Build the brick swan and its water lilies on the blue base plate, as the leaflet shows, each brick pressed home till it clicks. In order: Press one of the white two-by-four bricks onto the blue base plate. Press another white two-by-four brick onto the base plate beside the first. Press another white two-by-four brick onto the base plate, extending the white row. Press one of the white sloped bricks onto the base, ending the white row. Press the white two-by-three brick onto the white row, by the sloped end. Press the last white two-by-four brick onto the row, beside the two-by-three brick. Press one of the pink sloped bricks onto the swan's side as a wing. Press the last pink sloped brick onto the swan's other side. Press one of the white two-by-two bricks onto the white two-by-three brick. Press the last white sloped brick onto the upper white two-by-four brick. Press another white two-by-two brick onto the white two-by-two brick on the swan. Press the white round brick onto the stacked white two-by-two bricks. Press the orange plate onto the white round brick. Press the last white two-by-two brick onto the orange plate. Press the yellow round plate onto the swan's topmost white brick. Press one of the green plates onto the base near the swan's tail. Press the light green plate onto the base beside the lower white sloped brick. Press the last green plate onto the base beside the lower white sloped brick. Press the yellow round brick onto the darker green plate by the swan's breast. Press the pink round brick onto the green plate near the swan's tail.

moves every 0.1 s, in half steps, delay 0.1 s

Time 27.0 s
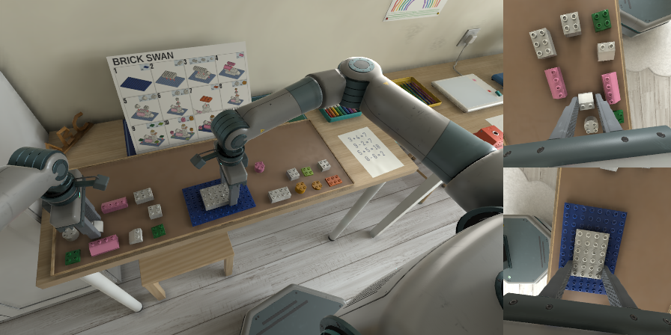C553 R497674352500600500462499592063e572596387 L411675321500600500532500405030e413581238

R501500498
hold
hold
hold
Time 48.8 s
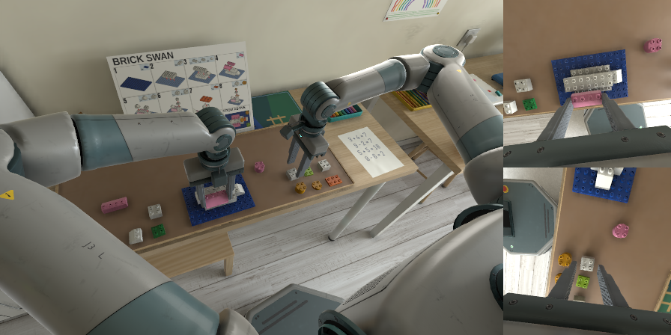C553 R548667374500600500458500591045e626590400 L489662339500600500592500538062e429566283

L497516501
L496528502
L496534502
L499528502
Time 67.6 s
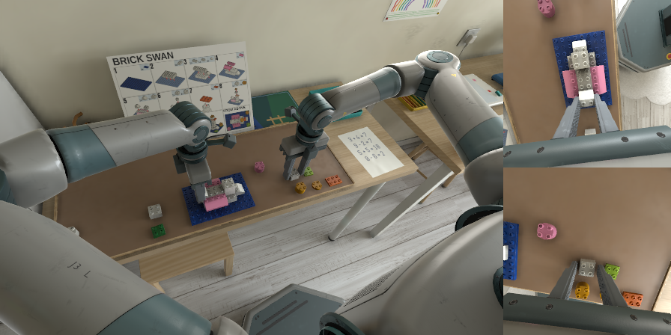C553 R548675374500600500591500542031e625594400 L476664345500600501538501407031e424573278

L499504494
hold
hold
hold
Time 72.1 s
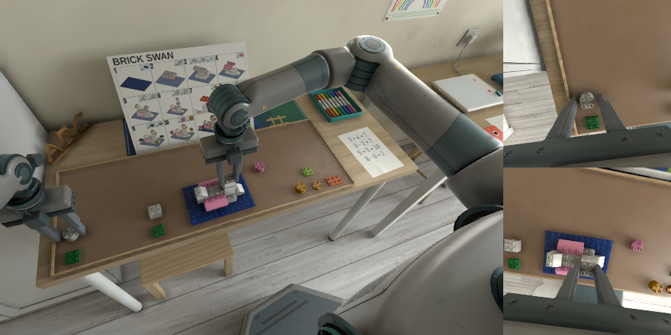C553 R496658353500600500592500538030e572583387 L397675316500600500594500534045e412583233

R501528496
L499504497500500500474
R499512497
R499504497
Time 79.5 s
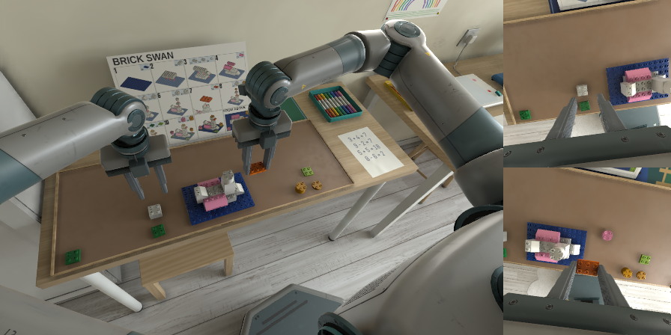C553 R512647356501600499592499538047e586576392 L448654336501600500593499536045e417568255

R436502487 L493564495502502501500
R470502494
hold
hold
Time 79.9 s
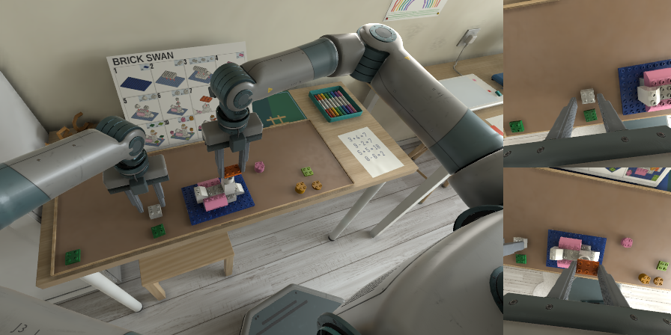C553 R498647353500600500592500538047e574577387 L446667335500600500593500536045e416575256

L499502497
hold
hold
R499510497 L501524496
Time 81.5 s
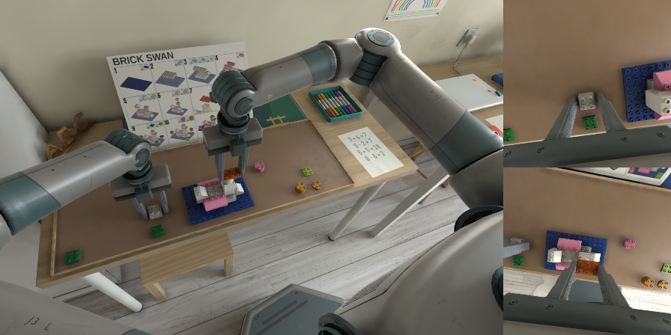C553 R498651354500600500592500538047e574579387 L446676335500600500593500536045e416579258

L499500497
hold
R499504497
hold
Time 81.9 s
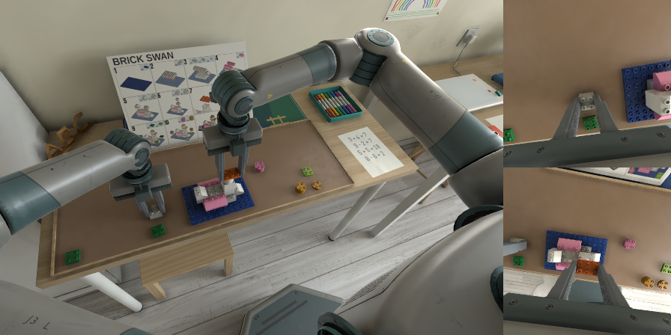C553 R498651354500600500592500538047e574579387 L446675335500600500593500535030e416579258

hold
R499502497501500498510 L499486497
L499472497
R499500497 L501460498
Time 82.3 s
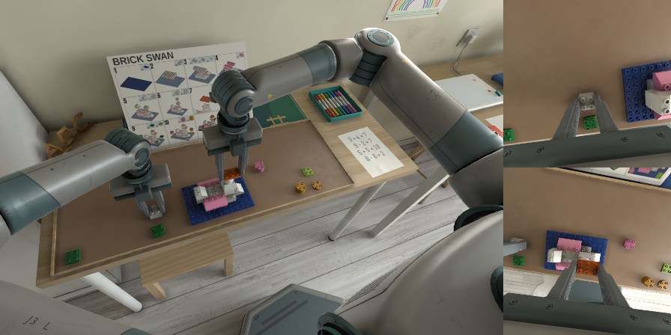C553 R498651354500600500592500538055e574579387 L446675335500600500593500535030e416579258

R501494496 L504454498e509470518
R504470498 L510428500e512456518
R517446500 L519400504e515446520
R558446508 L541384511e522440535
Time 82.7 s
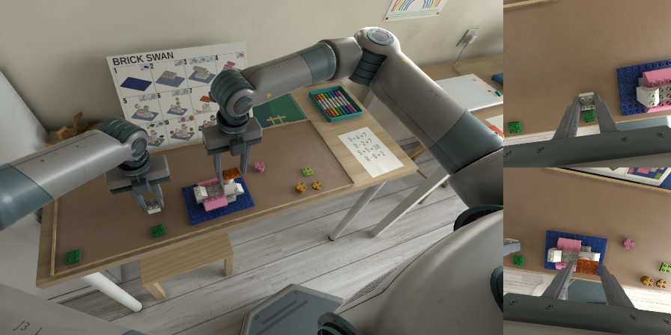C553 R498650353500600500592500538057e573578387 L447666335500600500593500536030e416574256

R602466514500498500500 L560392519e530438552
R635488520 L587422528498498499500e538448579
R645498522498496499500 L608452538e544460598
R646500520498496499500 L621480542500498500500e553470617
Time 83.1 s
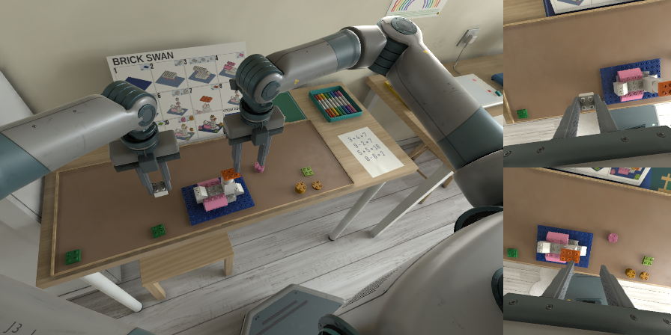C553 R513643356500600501592500539057e587573392 L456647338500600500593500536030e420564260

R646502520498496499488 L625494545500498500500e558476620
R647500519501496498500 L627500541e564480619
R646504518 L624502539501498498500e569486618
R640522516499496497500 L612502536e568488605
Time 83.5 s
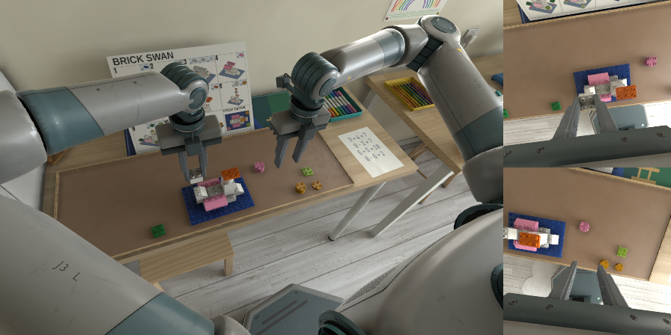C553 R538642361499600500591501541045e613574398 L478644347499600499593501537030e428558277

R628548515 L593502530
R603586513 L558502518
R572612508499498497500 L527502507
R540618501e558580496
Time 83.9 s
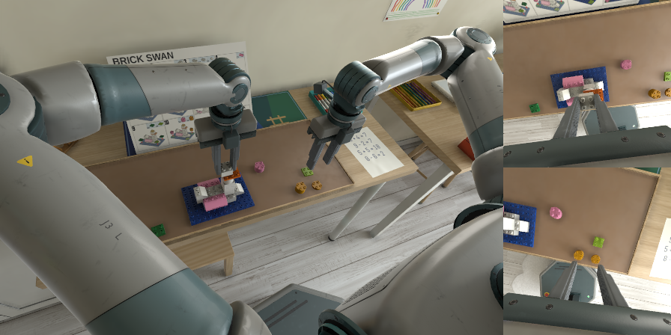C553 R561649364499600500591501542045e637580398 L495644353499600500593501537030e437556290

R518604498e536566498
R505566496
R502532497
R499508497
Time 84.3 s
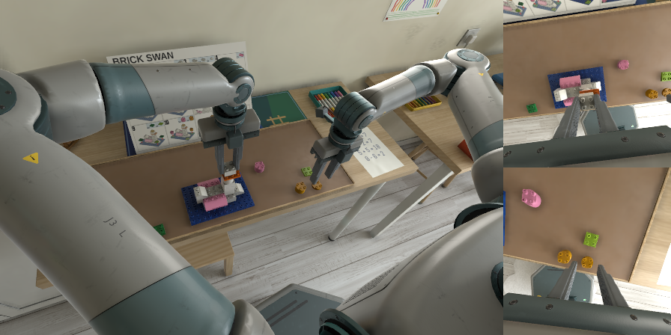C553 R567668365500600499590500543045e642591398 L496645353500600500593500538030e437556290

hold
hold
R498524496 L499510497
R498546496 L499518497500498500500
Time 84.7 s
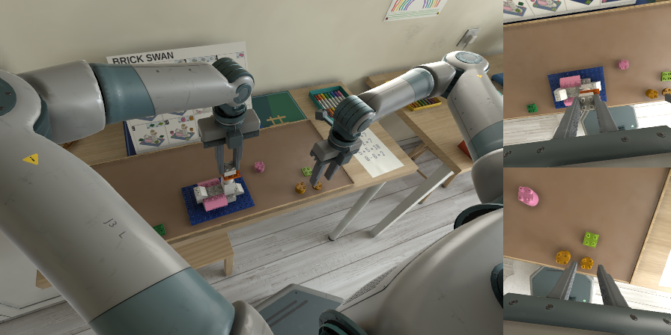C553 R567669365500600500590500543045e642592398 L496644353500600500593500538030e437556291

R498550496 L499522497
R499536497 L498520496
R499520497 L498522496
L498526496
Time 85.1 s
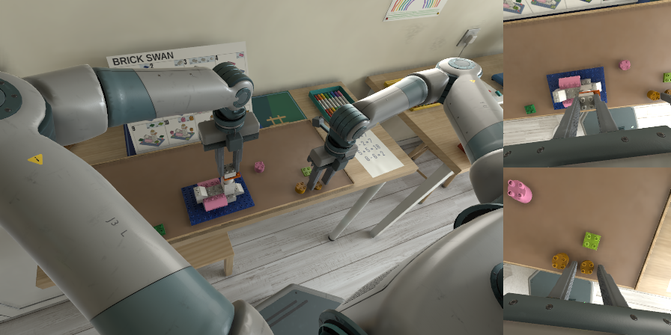C553 R567676365500600500590500543045e642597398 L496647353500600500592500538030e437557291

hold
R498502496500500500475
L498510496
L498504496
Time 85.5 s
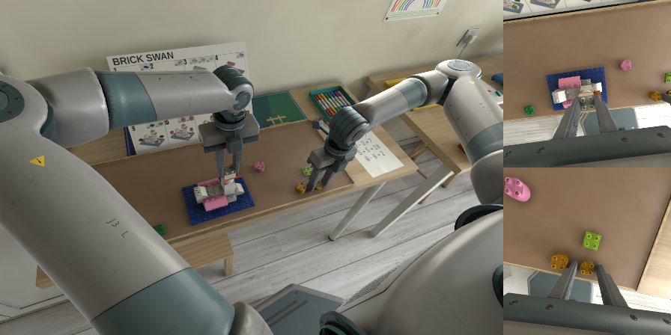C553 R567677365500600500590500543031e642597398 L496648353500600500592500538030e437558292

L498502496
hold
hold
R498466496 L498500496500500500510
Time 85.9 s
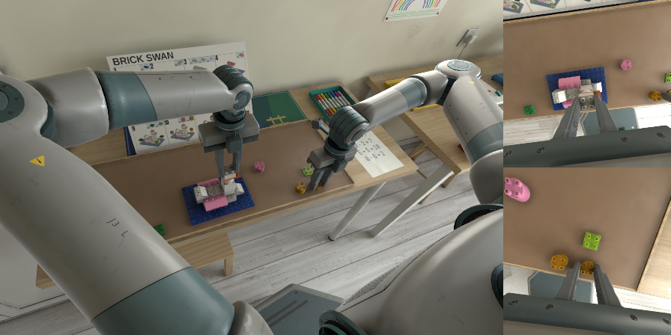C553 R567677365500600500590500543030e642597398 L496648353500600500592500538030e437558292

R495430497
R488388496e511430498
R477368491e494416498 L499494494
R456362487e471412500 L496466492
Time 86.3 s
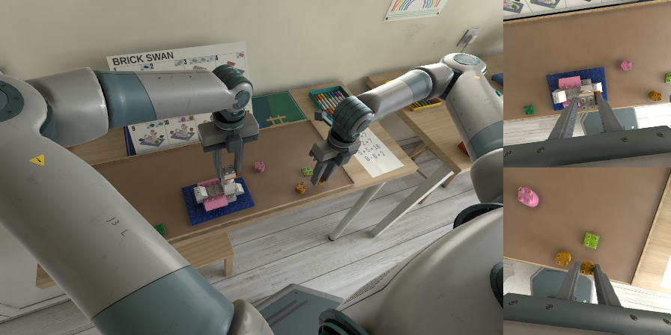C553 R566667365500600500590500543030e642591398 L496648353500600500592500538040e437558291

R434372483501502498500e444422500 L485436487
R403406479e411442502 L450430463500498500500
R374442474500504500500e385466501 L413444435500496500500
R355474471e369486497 L384470415500496500500
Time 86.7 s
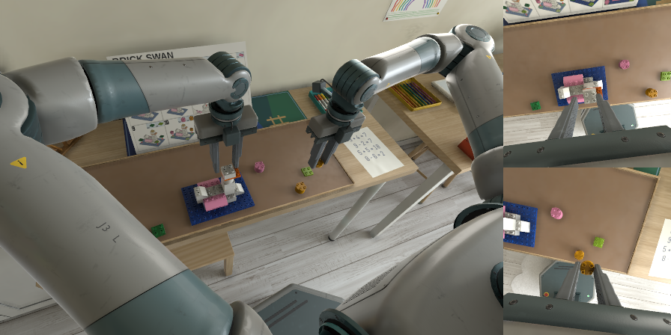C553 R556644364500600500591500542030e630575398 L493640351500600500592500538040e435554287

R349492469500504500500 L372488407500496500500
R348500471 L370502406500496500500e447524390
R350504472501504503500 L374514408500494500497e454530393
R348504473501504503500 L386546419e462542411
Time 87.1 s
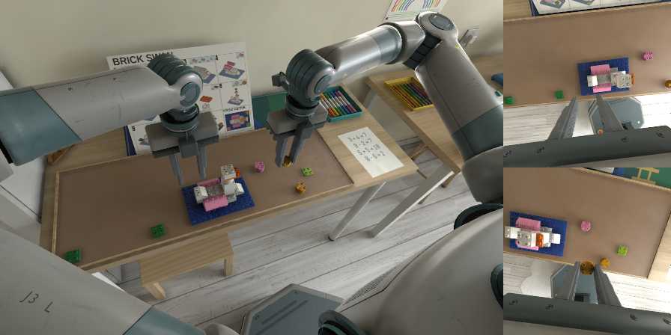C553 R531641358501600500591499541031e603572396 L472636336500600501591499541040e423556263

R352504476501504503500 L402582430499496502500
R367504479 L429620448
R389504482501504503500 L453638465499498502500
R430504488502502504500 L478634480e492558526
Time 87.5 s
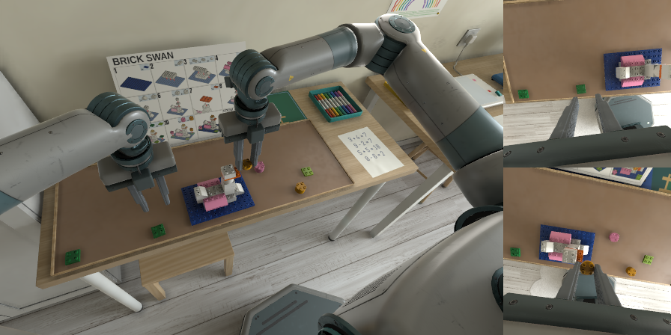C553 R505641354502600499592499539031e579572389 L454647323501600501590499543037e416566245

L490614490e496544534
L496572495
L499534497
L499510497
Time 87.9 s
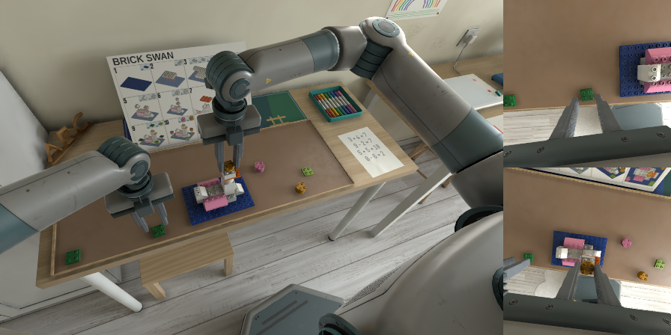C553 R496641353500600500593500538031e572573385 L451668321500600500590500543037e414575246

hold
hold
hold
hold
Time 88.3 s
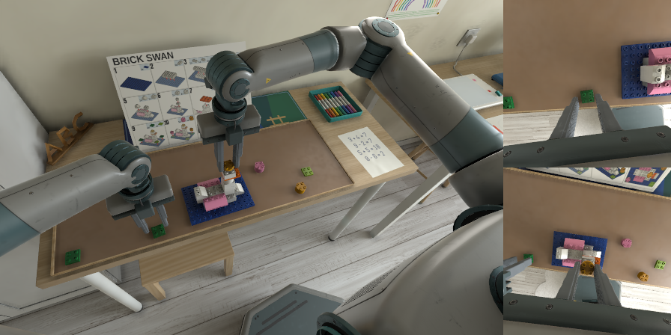C553 R496641353500600500593500538031e572573385 L451669321500600500590500543037e414576246

L499500497
hold
R501502498
hold
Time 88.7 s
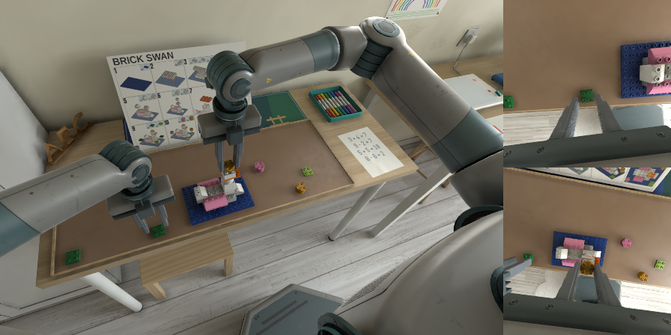C553 R496641353500600500593500538031e572573385 L451669321500600500590500543037e414576246

hold
hold
hold
R498510496500506500500 L501520496
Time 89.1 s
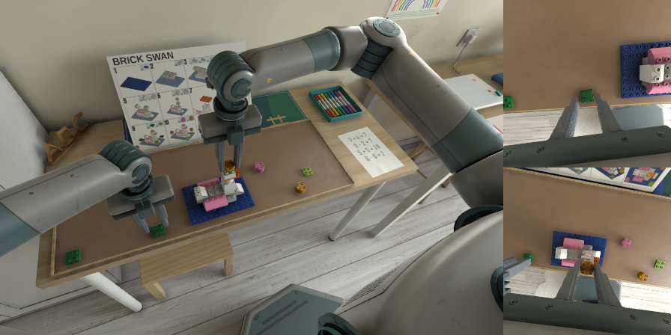C553 R496641353500600500593500538031e573573386 L451669321500600500590500543037e414576246

R498518496500508500500 L501538496
R499522497500508500500 L501544496
R499518497 L498534499
R499522497 L500520500
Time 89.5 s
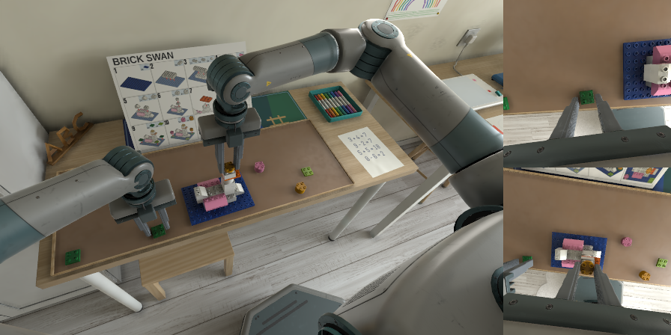C553 R496643353500600500594500535031e572574386 L451673321500600500590500544037e414578247

R499526497 L498510499
R499526497
L499502497500500500476
R499512497
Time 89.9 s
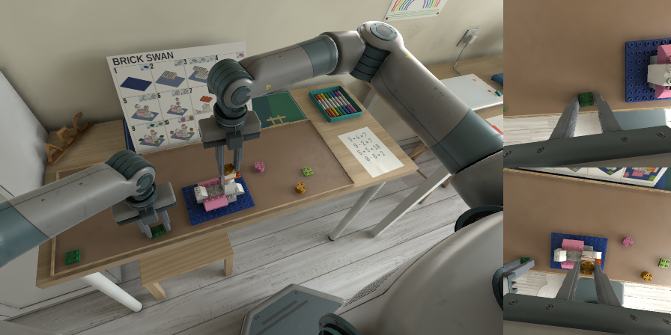C553 R496645353499600500594500534031e572575386 L451676321500600500590500544037e414579247

R499504497
hold
R501502496
hold
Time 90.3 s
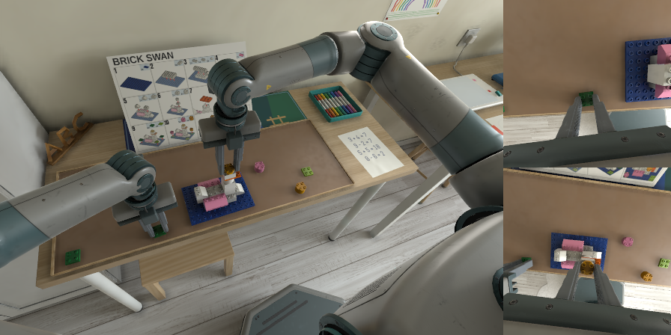C553 R496645353499600500594500534031e572575386 L451676321500600500590500544025e414579248

hold
hold
hold
hold
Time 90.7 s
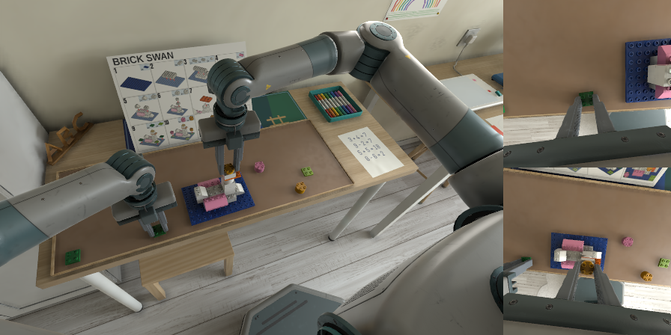C553 R496645353500600500594500534031e572575386 L451676321500600500590500543025e414579248

hold
hold
R498504496 L498502496
hold
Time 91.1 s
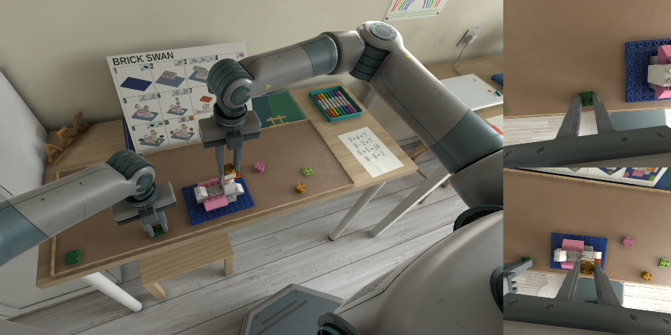C553 R496645353500600500594500534031e572575386 L451676321500600500590500543025e414579248

hold
R499504497500500500510 L498494499
R499502497 L498484499
L498476499
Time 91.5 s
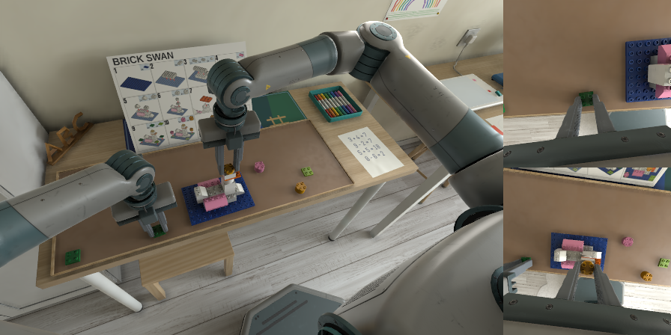C553 R496645353500600500594500534032e572575386 L451675321500600500590500543025e414579247

R499494497 L499474497
R504470501 L501476496
R518446505 L506476499
R558446521 L535476512500502500500e513476552
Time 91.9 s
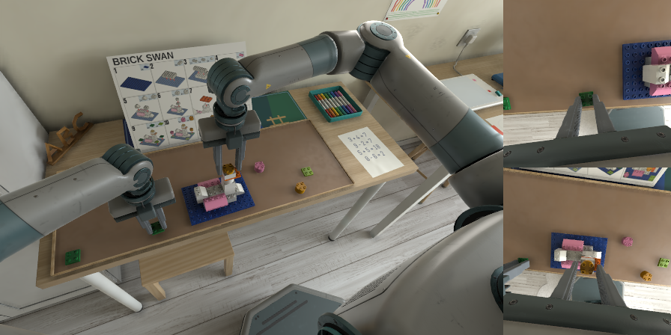C553 R496644353500600500594500534041e573574386 L451671321500600500590500543025e414577246

R602464536 L571476527500506500500e521470585
R635488551500502500500 L602486539500508500500e532470616
R646498557 L609498543500508500500
R645500554499502497500 L591516534500508500500
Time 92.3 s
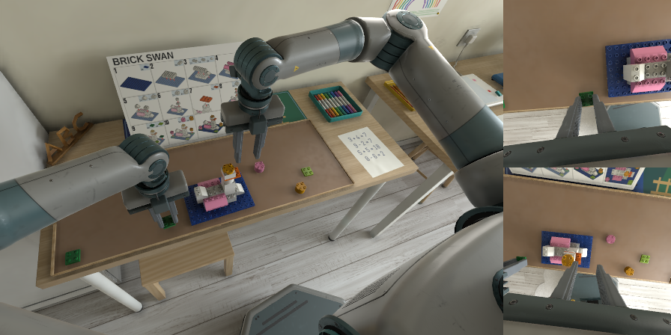C553 R511636359499600501594501534041e588570391 L461666325500600500591500541025e416573255

R645500551499502497497 L567528522
R643502550499502497500e666514520 L538526509
R641510549 L516514501
R629542545499502497500 L502506497501500498500
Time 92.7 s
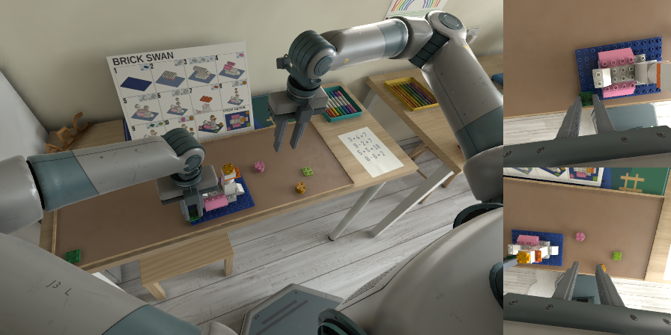C553 R536637370499600500595501532038e615571397 L475670331499600500593501538025e420573269

R612580538
R580618528
R552636519 L498502499
R528632509e534580499
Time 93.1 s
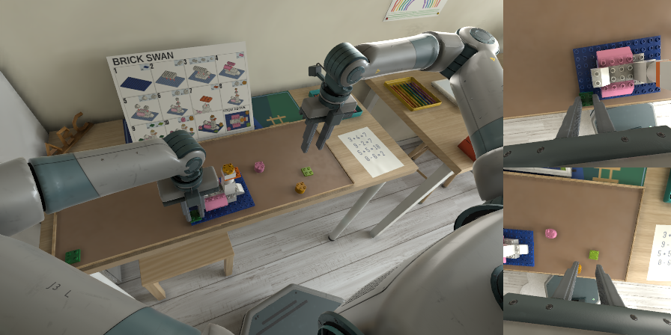C553 R557648377499600500595501532038e638580398 L475670331500600500593500538025e420574269

R513612502e520562499
R504570498
hold
R496506495
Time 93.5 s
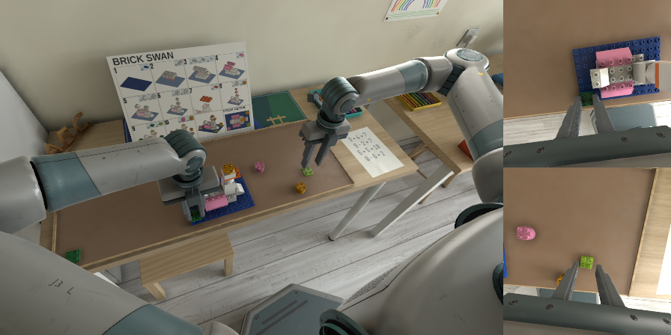C553 R561668379500600499595500532038e641591398 L475670331500600500593500538025e420574269

hold
hold
hold
hold
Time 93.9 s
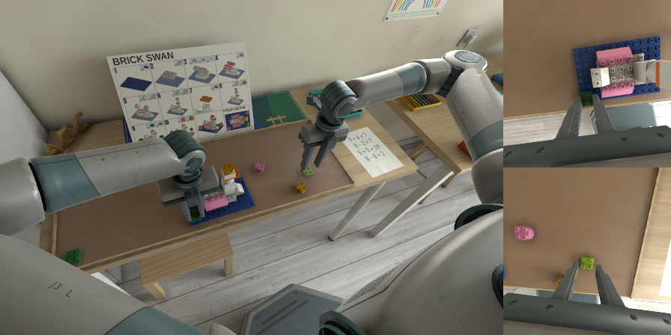C553 R561669378500600500595500532038e641591398 L475670331500600500593500538025e420574269

R498500499 L498502499
hold
L498502499
hold
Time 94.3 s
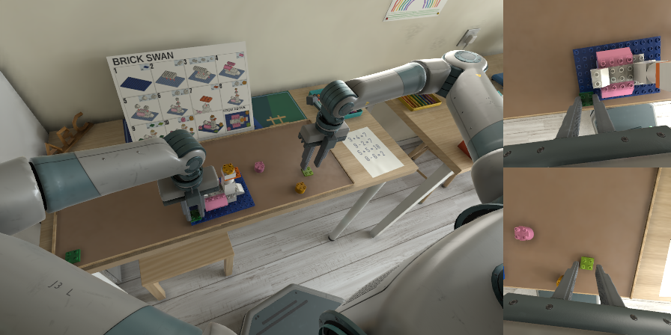C553 R561669379500600500595500532038e641591398 L475670331500600500593500538025e420574269

hold
R499518497500502500500 L499510497
R499536497 L498520496
R499542497 L498522496
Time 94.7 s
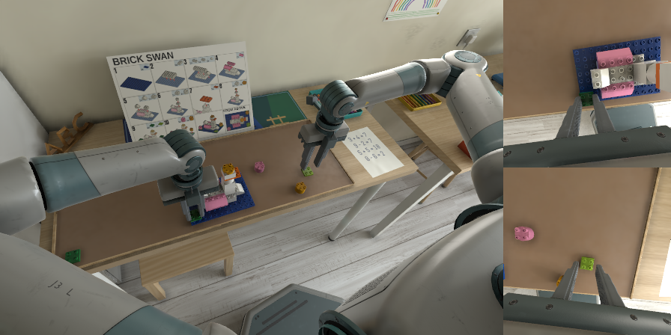C553 R560669379500600500595500531038e641592398 L475670331500600500593500538025e420574269

R499534497 L499520497
R498518496 L499520497
L499528497
L499530497
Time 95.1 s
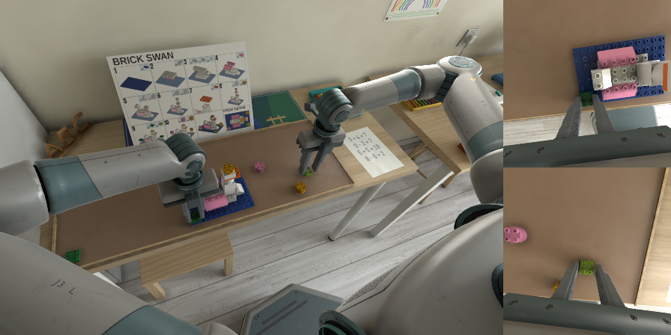C553 R561675379500600500595500531038e641595398 L475673331500600500593500538025e420576269

R498502499502500501476 L501528496
L501520496
L501514496
L501512496
